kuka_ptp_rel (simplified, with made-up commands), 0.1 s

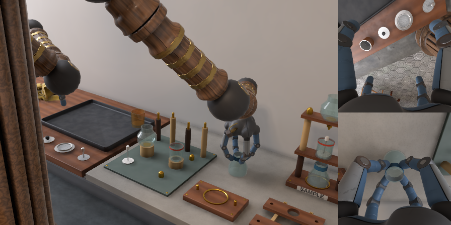R joints 60 44 -80 66 44 -79 -23, 678 -488 835, 0 -1 -100, 87 49 -1, 37, tips 0 -29 178, 29 0 178, 0 28 177, -28 0 177. L joints -54 43 94 112 -44 -103 36, 560 332 995, 0 0 -100, 0 -100 0, 195, tips 0 110 179, 110 0 179, 0 -110 179, -110 0 179. Torso joints 564. Base. Camera -626 -664 1592, 86 31 -41, 35 -94 2

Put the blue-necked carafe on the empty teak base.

R: PTP_REL {A1 0.21, A2 -0.04, A3 -0.06, A4 0.29, A5 -0.06, A6 -0.15, A7 0.04}
R: GRIP(22.3)
